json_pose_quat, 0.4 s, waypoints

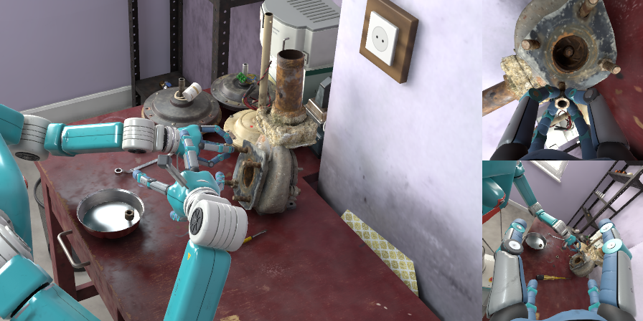R 372 -269 377, 16 94 -29, 96 -23 -19, 126, tips 0 -73 123, 72 0 123, 0 72 123, -72 0 123. L 651 61 130, 93 -22 -31, -37 -39 -84, 16, tips 0 14 123, 15 0 123, 0 -15 123, -15 0 122. Camera -99 -1242 1227, 41 68 -60, 87 -49 5
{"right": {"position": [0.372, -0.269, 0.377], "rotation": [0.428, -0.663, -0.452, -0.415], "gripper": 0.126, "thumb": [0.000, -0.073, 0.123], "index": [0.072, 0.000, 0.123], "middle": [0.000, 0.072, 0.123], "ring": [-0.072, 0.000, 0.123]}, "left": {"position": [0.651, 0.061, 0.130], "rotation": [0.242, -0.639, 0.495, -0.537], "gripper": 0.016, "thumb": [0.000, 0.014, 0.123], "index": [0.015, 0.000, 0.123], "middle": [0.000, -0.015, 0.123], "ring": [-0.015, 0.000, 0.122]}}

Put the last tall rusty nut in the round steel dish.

{"right": {"position": [0.371, -0.269, 0.377]}, "left": {"position": [0.648, 0.061, 0.132], "rotation": [-0.014, -0.790, 0.168, -0.590], "gripper": 0.002, "thumb": [0.000, 0.002, 0.117], "index": [-0.002, 0.002, 0.114], "middle": [0.000, 0.001, 0.114], "ring": [0.000, 0.002, 0.114]}}
